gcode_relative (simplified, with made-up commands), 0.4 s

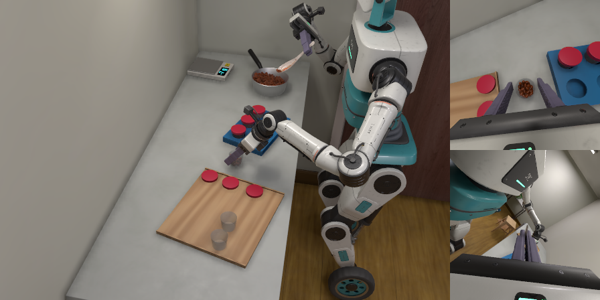R 287 -109 291, -10 98 -19, 69 21 69, 3. L 531 238 36, 51 -25 -82, -44 -90 0, 67. Base. Camera 431 1505 1091, 8 -77 -63, -99 -11 1

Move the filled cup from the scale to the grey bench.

T1 G91 G1 X0.0 Y0.0 Z0.0 A0.0 B0.0 C0.0 S0.0
T2 G91 G1 X0.0 Y-0.1 Z2.0
